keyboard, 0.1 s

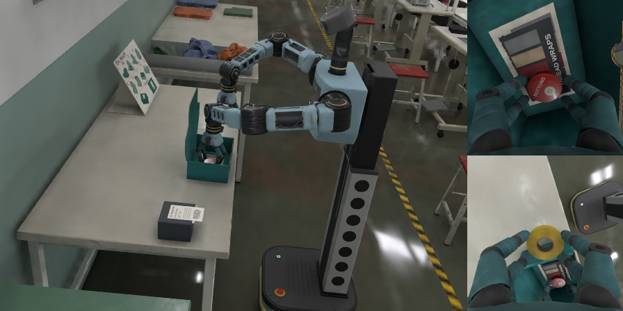R 39 891 1948, 0 100 0, 91 0 -41, 44, tips 19 -30 131, 19 30 131, -19 27 130, -19 -27 131. L -12 979 1719, 0 100 0, 91 0 -42, 53, tips 19 35 130, 19 -34 131, -19 -35 131, -19 35 131. Base. Camera 1807, 4 48 87, 100 -8 0

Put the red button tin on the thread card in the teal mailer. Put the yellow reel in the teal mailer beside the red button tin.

R> x15 index 0 0 1 ring 0 0 1 L> d7 r23 s1
